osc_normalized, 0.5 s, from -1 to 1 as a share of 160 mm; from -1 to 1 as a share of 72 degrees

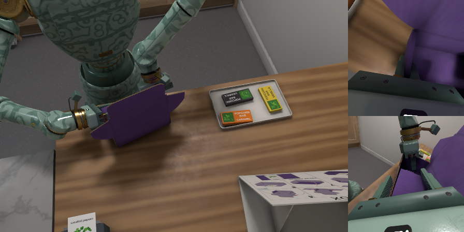R 499 -33 72, -6 97 -24, 80 19 57, 77. L 537 111 26, 53 4 -85, 5 -100 -2, 9. Base. Camera 1046 -54 876, -47 19 -86, 40 92 -2

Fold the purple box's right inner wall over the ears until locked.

[0.046, -0.024, -0.211, -0.410, 0.281, -0.178, -0.33, 0.002, -0.001, -0.002, 0.001, 0.003, -0.002, 1.00, 0.000, 0.000, 0.000]
